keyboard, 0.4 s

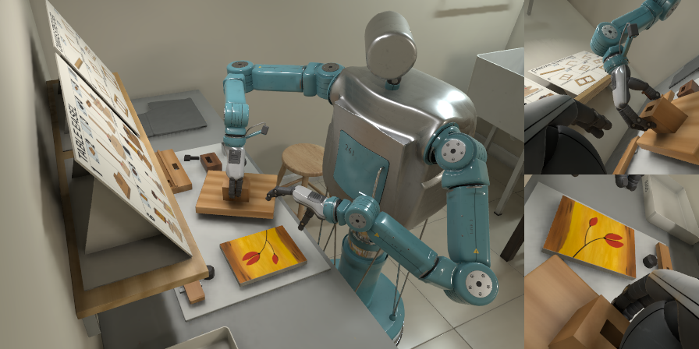R -35 780 983, 2 96 27, -9 27 -96, 46, tips 15 16 124, 21 77 125, 4 78 126. L 103 736 824, -50 82 28, 71 57 -40, 96, tips 15 12 123, 21 -106 124, 4 -106 125. Camera 895, 3 60 80, 100 -5 0

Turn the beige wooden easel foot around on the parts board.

R> a11 f1 w5 e16 x15
